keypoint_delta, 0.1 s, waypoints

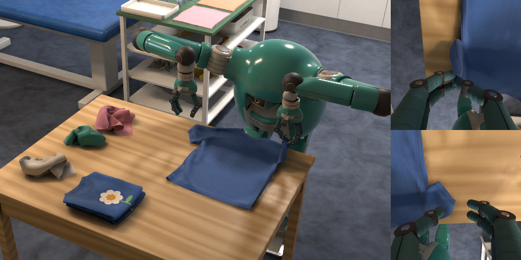R -10 1090 1789, 1 100 0, -89 1 45, 40, tips 0 -29 146, 12 28 147, -12 27 147. L 361 1111 1640, 4 100 -1, -89 4 46, 0, tips 0 4 141, 12 -8 144, -12 -7 144. Base. Camera 1978, 1 55 84, 100 -2 0

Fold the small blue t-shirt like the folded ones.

R500500500504501498496501502t500500500i500500500m500500500 L480494511490499504490500504t500483490i500517492m500517491 B499500500
